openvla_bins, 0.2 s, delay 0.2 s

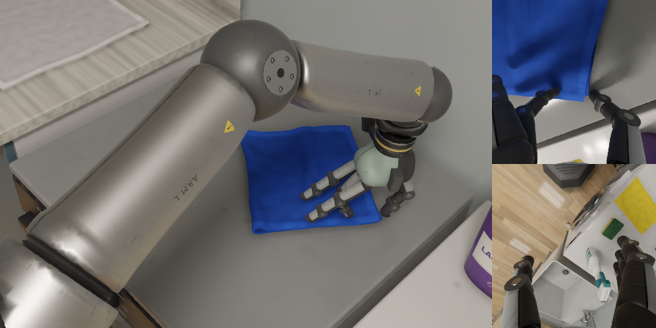R 272 328 360, -5 71 70, 1 -70 71, 126, tips 0 -75 145, 23 74 147, 0 74 147, -23 74 147. L 201 74 1051, -11 70 70, 99 -1 16, 46, tips 0 33 145, 23 -103 129, 0 -31 147, -23 -103 129. Camera 1656, 5 -71 -70

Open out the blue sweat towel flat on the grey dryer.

128 128 128 128 128 128 255 128 128 128 128 128 128 128 128 128 128 128 128 128 128 128 128 128 128 66 128 126 128 128 128 128 128 130 128 128 128 128
